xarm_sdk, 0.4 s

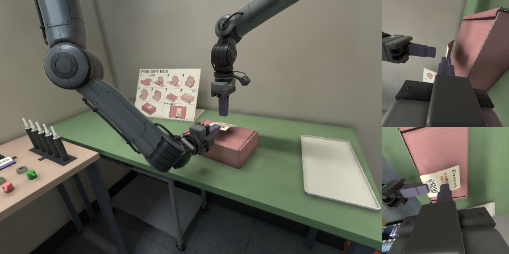R 331 -41 167, 0 0 -100, 99 -15 0, 0. L 268 -35 128, 98 -18 -4, -4 1 -100, 0. Base. Camera -307 -278 445, 77 47 -44, 49 -87 -7
right.set_servo_cartesian([331.2, -41.3, 167.1, -179.9, -0.2, 81.6])
right.set_gripper_position(0)
left.set_servo_cartesian([268.3, -34.7, 128.0, -92.3, 0.2, -100.2])
left.set_gripper_position(3)
base.move(0.0, 0.0, 0.0)

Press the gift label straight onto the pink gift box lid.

right.set_servo_cartesian([338.0, -43.2, 162.1, -179.9, 0.0, 81.6])
left.set_servo_cartesian([267.9, -35.6, 124.1, -92.8, 0.0, -100.3])
left.set_gripper_position(0)
base.move(0.0, -0.1, 0.0)
